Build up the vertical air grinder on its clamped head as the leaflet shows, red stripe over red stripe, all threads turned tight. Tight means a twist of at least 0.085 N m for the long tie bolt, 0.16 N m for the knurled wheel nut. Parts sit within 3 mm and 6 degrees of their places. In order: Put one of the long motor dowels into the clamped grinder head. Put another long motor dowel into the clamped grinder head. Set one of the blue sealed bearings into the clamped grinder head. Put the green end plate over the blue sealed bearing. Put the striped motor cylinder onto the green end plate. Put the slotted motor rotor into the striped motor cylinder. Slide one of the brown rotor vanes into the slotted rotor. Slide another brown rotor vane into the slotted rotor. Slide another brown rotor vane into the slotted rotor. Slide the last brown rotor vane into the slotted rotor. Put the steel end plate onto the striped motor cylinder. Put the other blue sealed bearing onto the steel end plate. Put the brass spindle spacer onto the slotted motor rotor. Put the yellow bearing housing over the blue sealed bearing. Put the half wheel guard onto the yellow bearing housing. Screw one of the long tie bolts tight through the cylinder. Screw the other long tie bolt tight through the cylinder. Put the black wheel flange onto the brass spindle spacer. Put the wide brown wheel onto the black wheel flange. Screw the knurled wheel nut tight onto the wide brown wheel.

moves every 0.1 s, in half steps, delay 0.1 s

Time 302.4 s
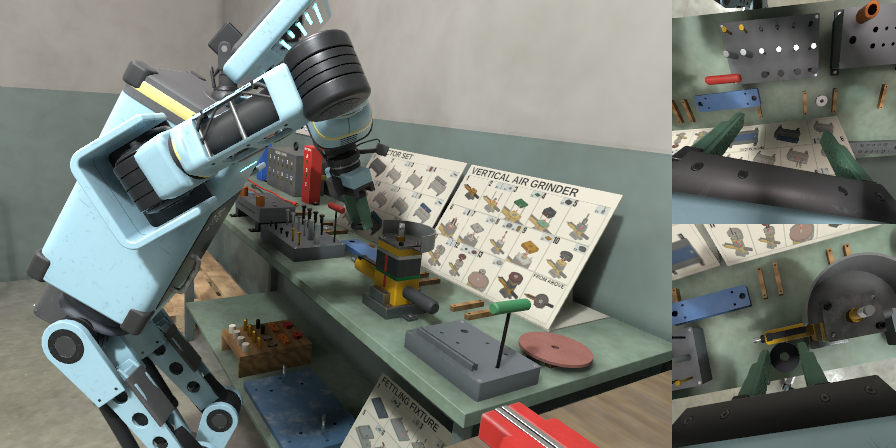C514 R518560510533593518547500412038e495491425 L504540610501600500483500599106e455521658

R546466438
R543484441498502499500
R534496455
R523500472500502500500
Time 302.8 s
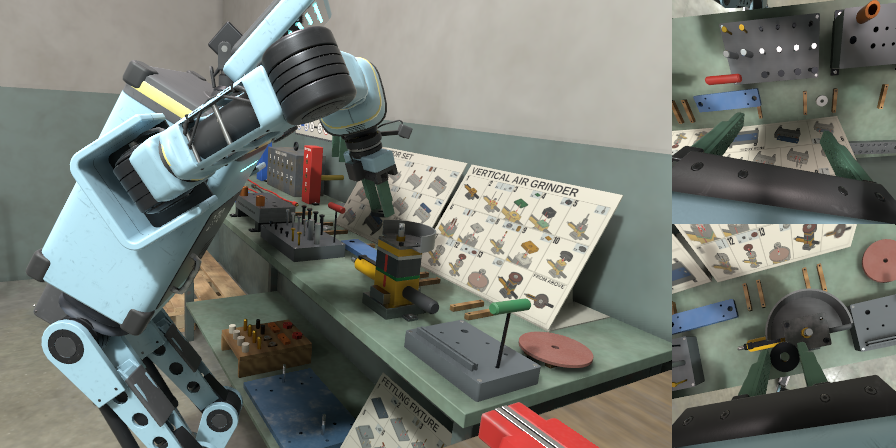C514 R528552497533593517546500411038e490493413 L504540609501600500483500599106e455521658

R511500487
R504500495
hold
hold
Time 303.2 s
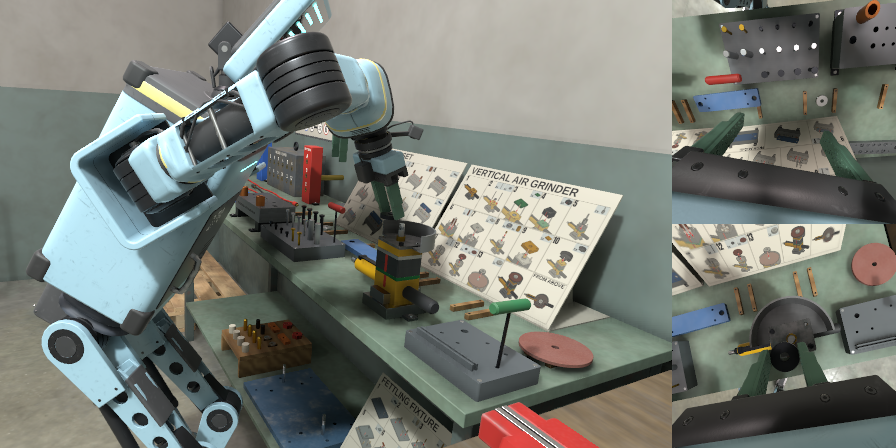C514 R531552493534593517546500411038e489495411 L504540610501600500483500599106e455521658

R517500500
R532500499499500502500
R530508498
R518514498
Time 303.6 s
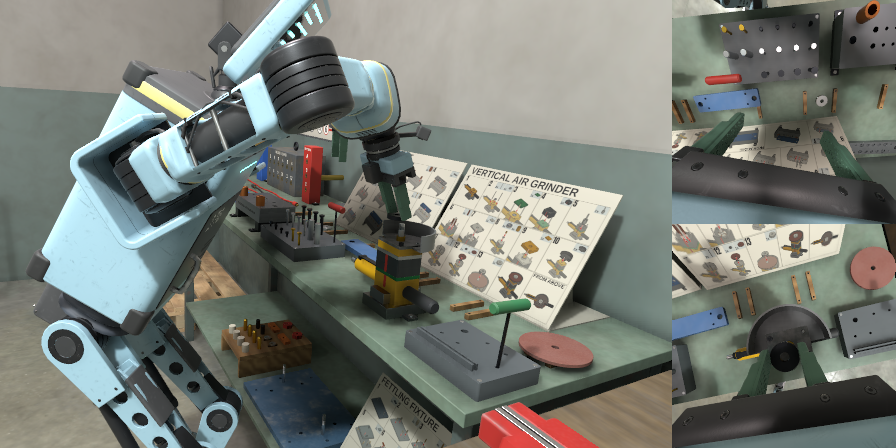C514 R535553493533593517546500411038e490496411 L504540610501600500483500599106e455521658

R507510498e501500503
R502502501e499494504
hold
hold
